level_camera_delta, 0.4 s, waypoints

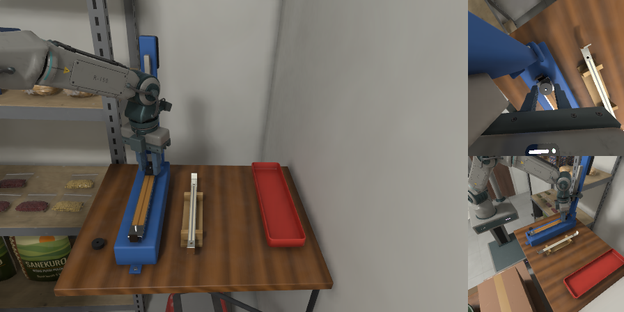R -190 487 706, 1 100 5, 94 0 -35, 33. Base. Camera 575, 4 53 85, 100 -7 0

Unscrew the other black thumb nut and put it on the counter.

R499500500500532500483 B500500500
